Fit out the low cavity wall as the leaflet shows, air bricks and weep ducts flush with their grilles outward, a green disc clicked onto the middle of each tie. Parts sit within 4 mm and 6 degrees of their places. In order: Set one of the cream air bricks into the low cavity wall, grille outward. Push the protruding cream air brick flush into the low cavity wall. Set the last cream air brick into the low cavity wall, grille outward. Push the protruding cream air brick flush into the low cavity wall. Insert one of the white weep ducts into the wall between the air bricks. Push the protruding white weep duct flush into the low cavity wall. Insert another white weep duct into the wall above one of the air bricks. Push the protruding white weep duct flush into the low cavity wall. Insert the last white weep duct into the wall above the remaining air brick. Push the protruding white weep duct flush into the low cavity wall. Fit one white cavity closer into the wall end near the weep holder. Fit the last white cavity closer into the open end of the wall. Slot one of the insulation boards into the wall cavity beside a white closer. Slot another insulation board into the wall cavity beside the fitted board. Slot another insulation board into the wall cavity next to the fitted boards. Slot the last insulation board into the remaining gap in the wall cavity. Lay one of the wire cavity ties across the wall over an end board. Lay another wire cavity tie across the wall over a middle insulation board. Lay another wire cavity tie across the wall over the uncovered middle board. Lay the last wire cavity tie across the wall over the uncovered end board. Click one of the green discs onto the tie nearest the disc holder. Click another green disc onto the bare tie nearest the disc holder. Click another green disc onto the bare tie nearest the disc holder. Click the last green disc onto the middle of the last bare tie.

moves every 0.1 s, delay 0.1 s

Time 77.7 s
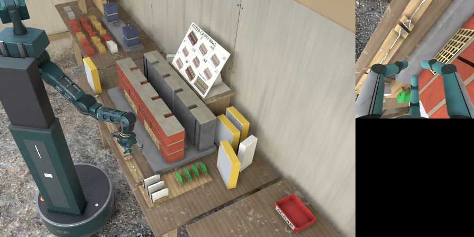C542 R448831554528591532571458556035t500474652i522513652m478513652e387774579

B425499544
B425499544
R500500500 B425498545
B426498546
B426498544
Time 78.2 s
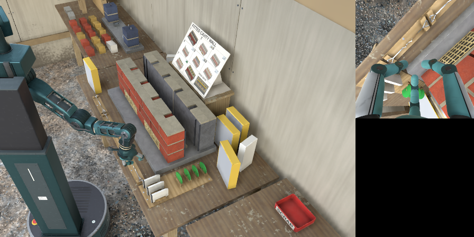C542 R450831535523591536562458567035t500474652i522513652m478513652e385774550

B429498541
B431498541
B435498539
B439498535
B444499533
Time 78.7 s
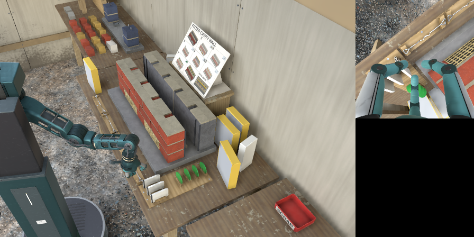C542 R454831517517591539551458575035t500474652i522513652m478513652e389774519

B449499529
B455499526
R500500501 B461499523
B468499518
R500500500 B475500514
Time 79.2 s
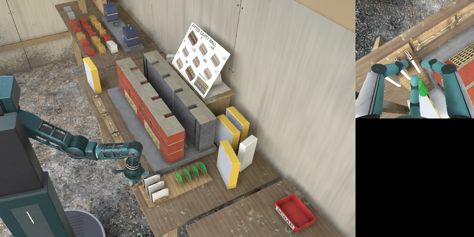C542 R458831507513591540544458579035t500474652i522513652m478513652e392774505

B482500510
B489500506
B496500501
B501500492
B503500481
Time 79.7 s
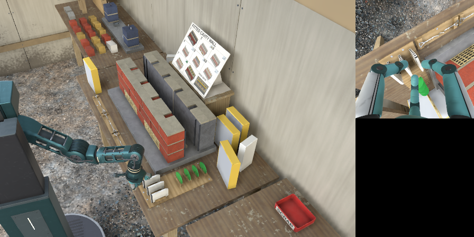C542 R460831503513591541543458580035t500474652i522513652m478513652e394774499

B504500469
R500500499500501500500 B505500458
B506500449
B507500441
B508499433
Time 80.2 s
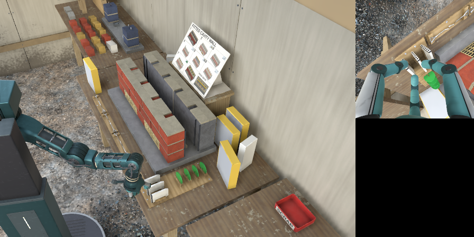C542 R460831485519591538555458572035t500474652i522513652m478513652e395774491

R500500500 B509499427
R500500499 B509499423
B509499420
B510499418
B510499417
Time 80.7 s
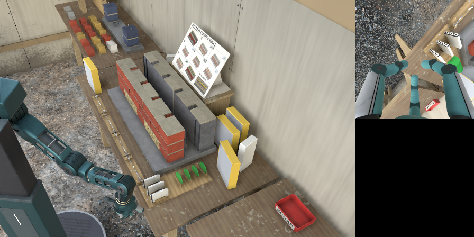C542 R456831457528591532571458556035t500474652i522513652m478513652e394773480

B510499418
B509499420
B509499425
B508499431
B508499438
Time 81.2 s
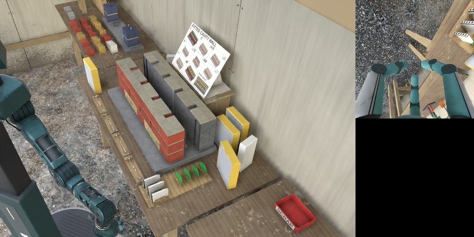C542 R442831427536591523584458534035t500474652i522513652m478513652e389773467

B506499446
B505499455
R500500501 B504499466
B503500476
B502500487
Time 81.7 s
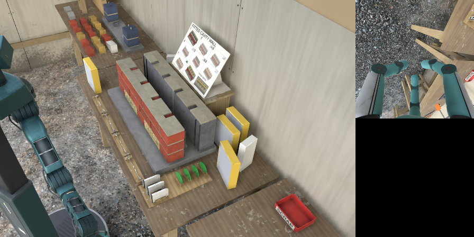C542 R429831411539591516589458518035t500474652i522513652m478513652e384774459

R501499501
hold
hold
hold
R505507510502503496500
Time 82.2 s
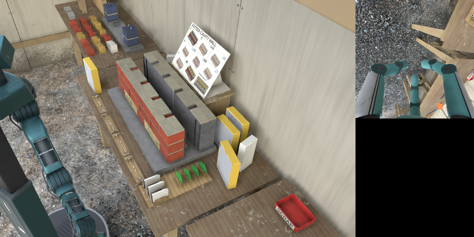C542 R429831411539591516589458518035t500474652i522513652m478513652e384774458

R511514522504507492500
R514519531506510489500
R515518532507511487500
R514518533508511486500
R514518532509512487500
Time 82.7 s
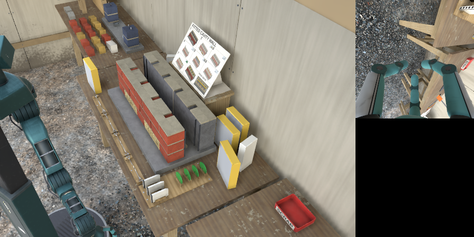C542 R436839425558580517581441498035t500474652i522513652m478513652e378787468

R512517532509512488500
R511515533510512488500
R510513535511511488500
R509511536512511489500
R506509538513511491500
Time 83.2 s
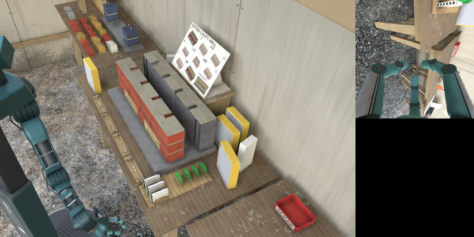C542 R442846441575564515566430473035t500474652i522513652m478513652e371797478

R505507540514510492500
R503504543515509493500
R501502544516508494500
R499499545518507497500
R498497545518506499500
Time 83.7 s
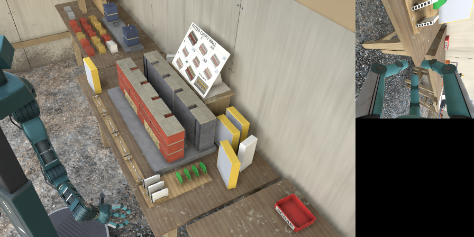C542 R444847465585550517550436441035t500474652i522513652m478513652e360806495

R498495544518505501500
R498494544519504503500
R499493543519503505500
R501493542518502506500
R505492540518502507500
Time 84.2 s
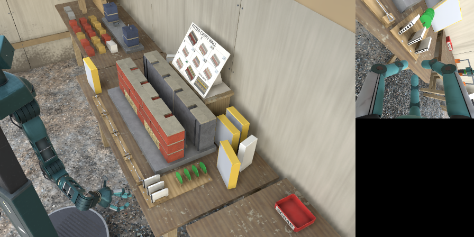C542 R443845486584549525547459422035t500474652i522513652m478513652e356809502

R508491538518502508500
R514493535518502508500
R520497531517502507500
R522503523515502506500
R519507515512501504500
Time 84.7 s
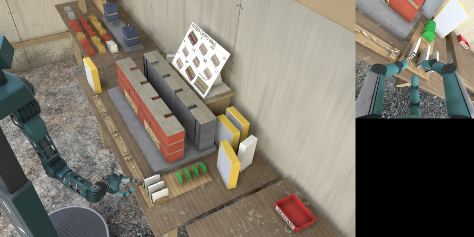C542 R451842505578550538547494412035t500474652i522513652m478513652e359809504

R511506507
R504502502502500501500
hold
hold
R508508502
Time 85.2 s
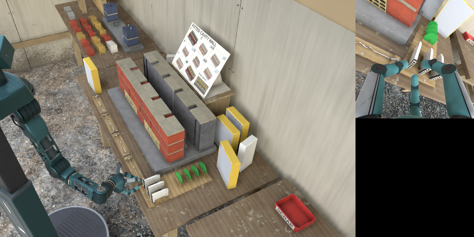C542 R453844507576550541547501412035t500474652i522513652m478513652e362808503

R517516506499499499500
R521518509
R521514510
R516510508
R511507506
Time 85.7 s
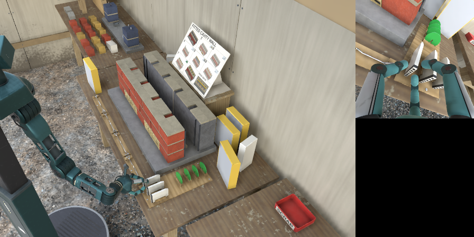C542 R462851511576550541548500412035t500474652i522513652m478513652e369806502

R506504503
hold
R500500500
hold
Rt500508500i491495500m508495500
Rt500512500i490494500m510494500
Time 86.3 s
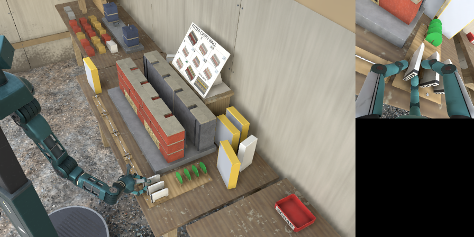C542 R464852512577550541548499412035t500474652i522513652m478513652e372804501

Ri491495500
Rt500505500
Rt500502500
Rt500504500i496498500m503498500
Rt500505499i495497499m504497499
Rt500506499i494497498m505497499
Rt500507498m506497498
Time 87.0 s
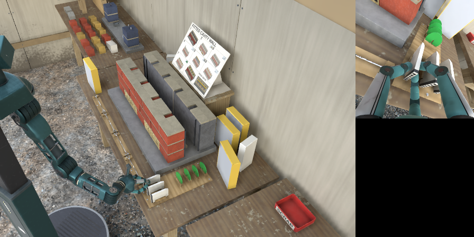C542 R464852512577550541548499412012t500485654i512507653m487507653e372804501

Rt500508496i495497496m505497497
Rt500508495
hold
hold
R500487500
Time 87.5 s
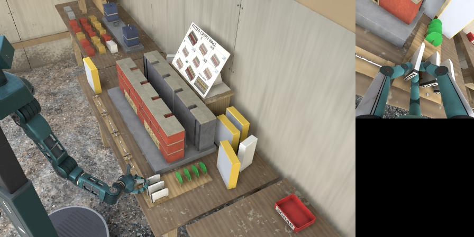C542 R464852512576550541548499412011t500485653i512507652m488507652e372804501

R500474500
R499467503
R496468509
R493474519
R490482526
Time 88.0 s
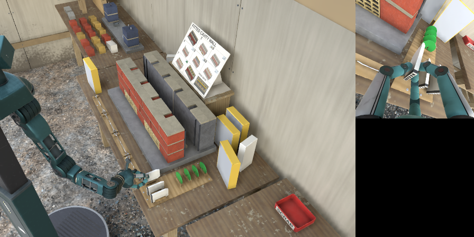C542 R464840514576550541547499412011t500485653i511507652m488507652e369806503

R493490520
hold
hold
hold
hold
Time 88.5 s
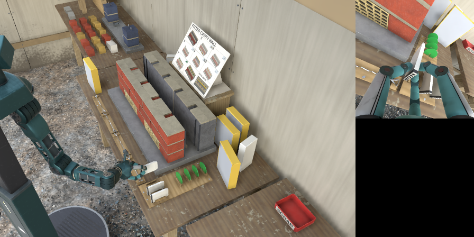C542 R461835521576550541547499412011t500485653i511507652m488507652e364808507

R495496515500500499500
R489491531
R483488544500499498500
R481487548501499498500
R479488551501499498500
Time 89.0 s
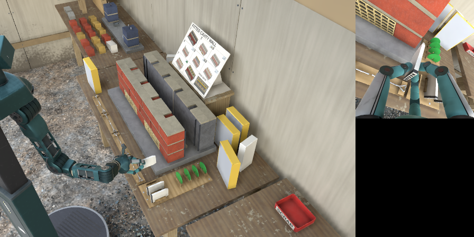C542 R457832531577549541548499412011t500485653i511507652m488507652e358809511

R478489551501499498500
R477490551
R476492550500499498500
R474494549
R473496549
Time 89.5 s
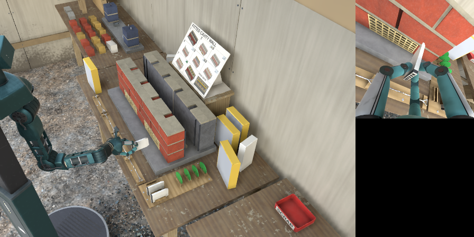C542 R446827558578547542548498412011t500485653i511507652m488507652e344811516

R474497550501500501500
R476498551
R479498552501500501500
R481498553500500501500
R483499555500500502500
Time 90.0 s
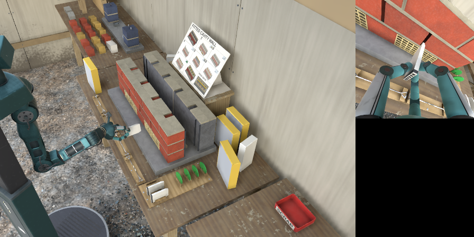C542 R432825587578547541548498412011t500485653i511507652m488507652e340811515

R485499555500500502500
R488500555500500502500
R491500553
R497500544500500501500
R502499533
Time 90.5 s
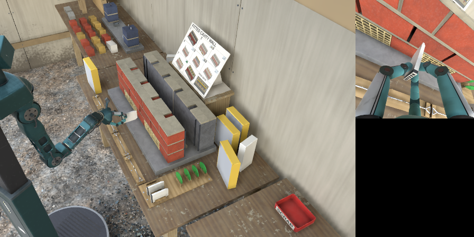C542 R426825612577549540547499412011t500485653i511507652m488507652e348811523

R503500518
R501500506
hold
hold
hold
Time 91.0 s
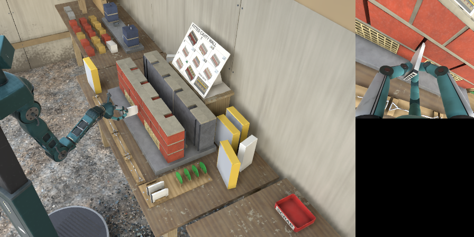C542 R426825621577550540547499412011t500485653i511507652m488507652e352809530

R503499501501499502500
R506499502501499504500
R510498504500499504500
R512499505500499502500
R514499507
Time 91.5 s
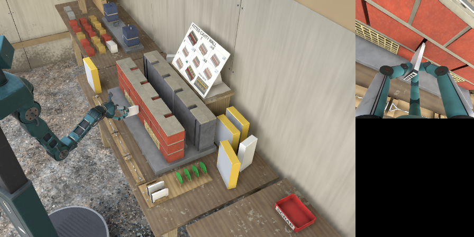C542 R428825622574552541548502412011t500485653i511507652m488507652e354809531

R515500508
R518500509
R519500510
R520500510
R519500509
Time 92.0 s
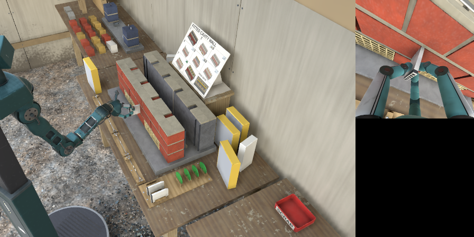C542 R437825626574553542548502412011t500485653i511507652m488507652e360806537

R512499506
hold
R500500500
hold
Rt500488500i509505500m490506500
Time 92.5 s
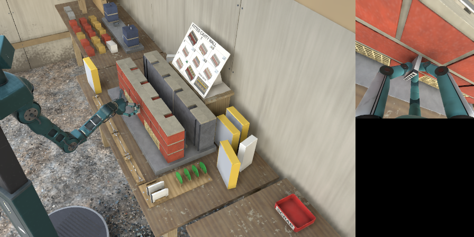C542 R442824629574553542548502412011t500485653i511507652m488507652e364804541

Rt500487498i509505499m491505499
Rt500489496i509505498m491505498
Rt500493500i508505500m493504500
Rt500499502i504502502m496502501
Rt500502502m499501501
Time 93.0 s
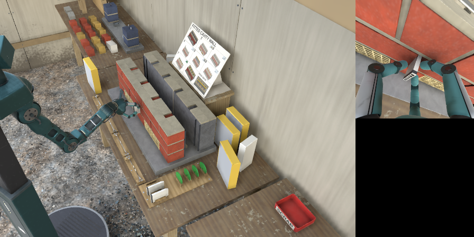C542 R442825629574553542548502412034t500472650i521512650m479512651e364804541

Rt500503501i499500501m501500501
hold
hold
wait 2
R489500495
R479500489
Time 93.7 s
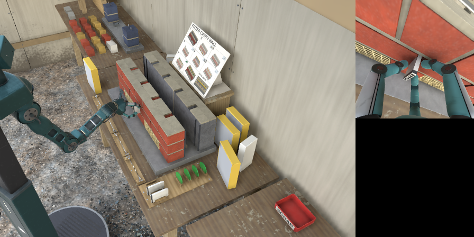C542 R442825629574553542548502412035t500474652i522513652m478513652e364804541

R474500486
R476500488
R482507496
R489514505
R494517509
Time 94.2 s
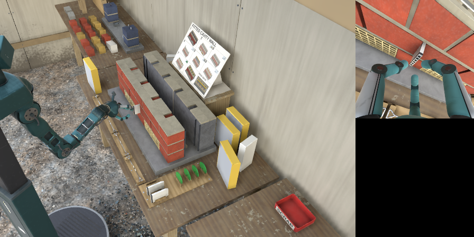C542 R430826624574552542548502412035t500474652i522513652m478513652e356808534

R495516509
R503510508
R512503509
R519499510
R521500510
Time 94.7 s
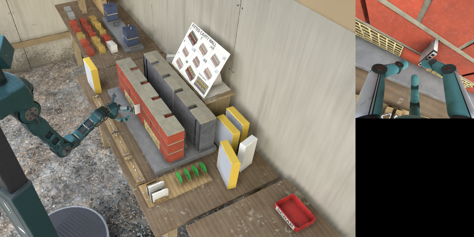C542 R431831629574552542548502412035t500474652i522513652m478513652e357807536

R521500510
R518500509
R512499506
hold
Ri501501501
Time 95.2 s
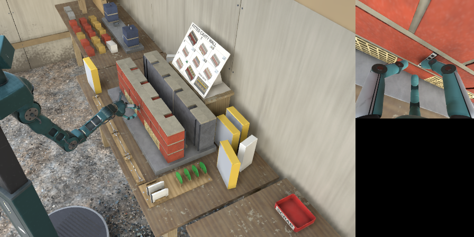C542 R440831633574553542548502412033t500474652i521512651m478513652e364804543

Ri503502503
Ri504502503
Ri506503504
R493499497i503502500m499500500
R480495490
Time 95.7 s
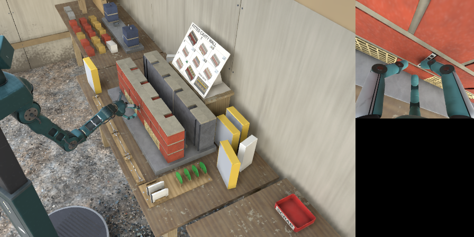C542 R440831633574552542548502412034t500474653i521512653m478513652e364804543

R474493477
R479493462501501501500
R491495451
R502498445502502501500i499500500
R508500443503503501500
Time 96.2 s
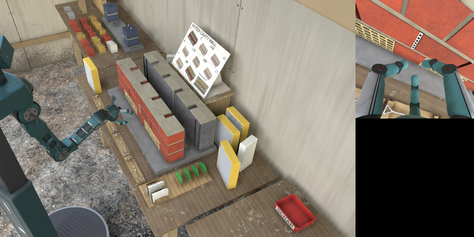C542 R431828616574553542547504412036t500474653i523514652m477513652e354809530

R510502443503504501500
R510501443504505502500
R510501443505506503500
R510501443507507503500
R510502443507507504500
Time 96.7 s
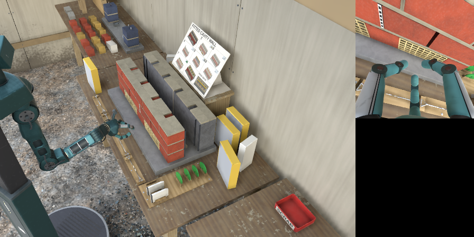C542 R437829583575552540539514409036t500474653i523513652m477513652e342811516

R510502443508508505500
R510501443509509506500
R510501443510509506500
R510502443510509507500
R511504443511510508500
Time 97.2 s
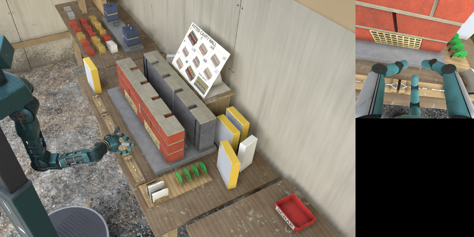C542 R442829556575553539525531408036t500474653i523513652m477513652e337811516

R512505443511510509500
R514506444510510509500
R515506444510509509500
R516508445510509509500
R517509445509509509500
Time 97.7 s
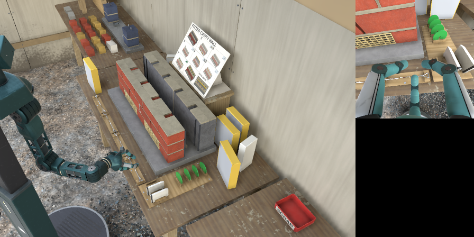C542 R449832524573557538502553415036t500474653i523513652m477513652e347811514

R518511446509508509500
R519512446508508508500
R521513447508507507500
R522515449507507507500
R522515456506507506500
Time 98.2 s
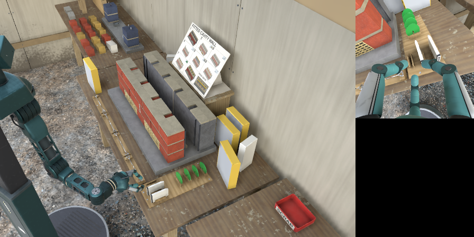C542 R459838499570561538485564424036t500474653i523513652m477513652e360808503

R520515468505506505500
R514511481503504504500
R506506493
R501502499
R500500501500500500500
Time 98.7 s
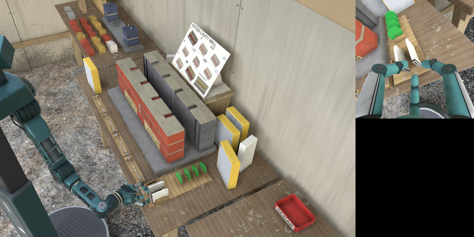C542 R466843487568563537476567430036t500474653i523513652m477513652e372802492

hold
hold
R507507505500501500500
R515514510500503500500
R519516512
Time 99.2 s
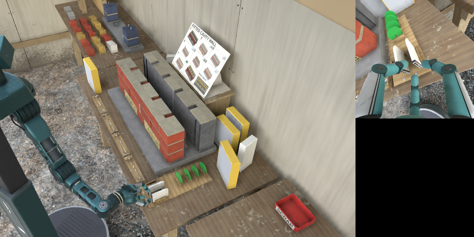C542 R468845488569563537475567430036t500474653i523513652m477513652e373802492

R518515510
R514513507
R510510505
hold
R501501501
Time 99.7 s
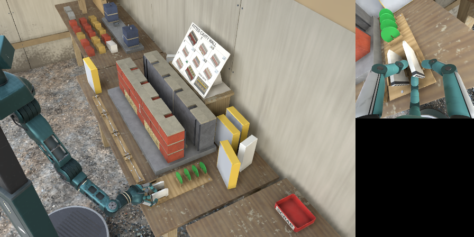C542 R475852492569563536474567431036t500474653i523513652m477513652e381798491

hold
hold
R500500500t500510500i491495500m509495500
Rt500512500i489494500m511494500
Ri491495500m509495500
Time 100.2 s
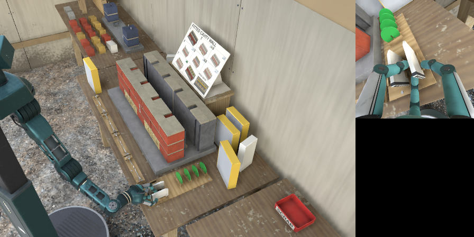C542 R475852492569563535474567431026t500479653i519511653m481511653e381798491

hold
Ri497498500
Rt500502499i496497498m502499499
Rt500503499i494497498m503498499
Ri493496497m504498498
Rt500503499i492496496m505497498
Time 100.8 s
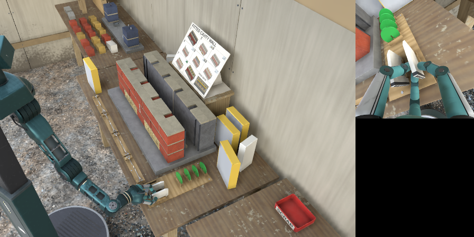C542 R475852492569563535474567431013t500486653i513508653m487507653e381798491

Ri492495495
Ri491495495m505497498
hold
R500498500
R500487500
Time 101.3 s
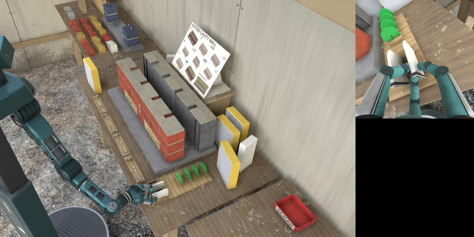C542 R475852492569563535474567431011t500486653i513507653m488507653e381798491

R500475500
R500467501
R499465502
R496466507500499500500
R494469511500499501500
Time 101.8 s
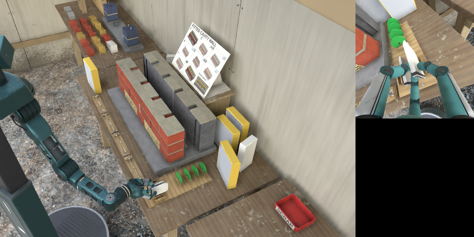C542 R475836493569563536474567431011t500486653i513507653m488507653e375802495

R495481509500499501500
hold
hold
hold
hold
